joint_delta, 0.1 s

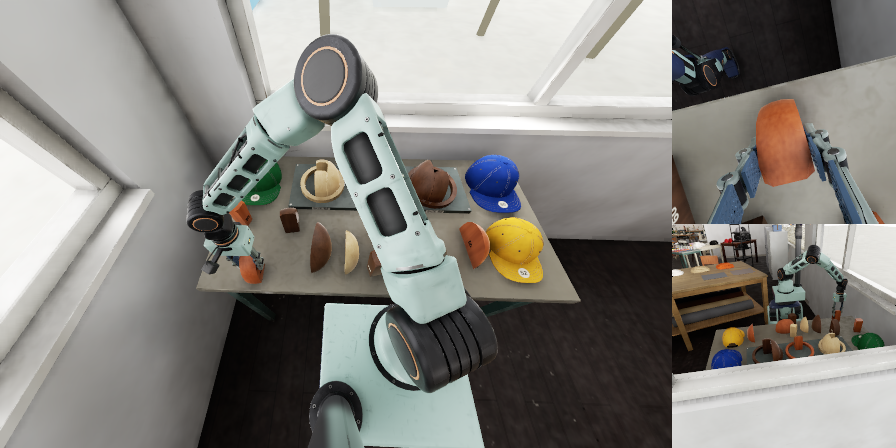R joints -23 55 52 109 -59 48 -74, 246 416 73, 0 0 -100, -3 100 0, 49. Torso joints 409. Base. Camera -11 137 731, 53 2 -85, 4 -100 0

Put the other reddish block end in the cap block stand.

R505491509502510507494485 B500500500
